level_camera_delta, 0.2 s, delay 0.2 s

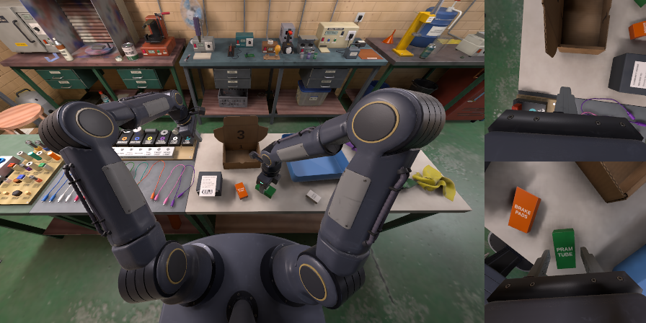R 106 642 334, 0 100 0, 61 0 79, 60. L -204 559 535, 26 96 7, 4 7 -100, 0. Base. Head 0 54. Camera 690, 0 81 59, 100 0 0

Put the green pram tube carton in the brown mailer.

R500532500500500500500 B500500500 E499500
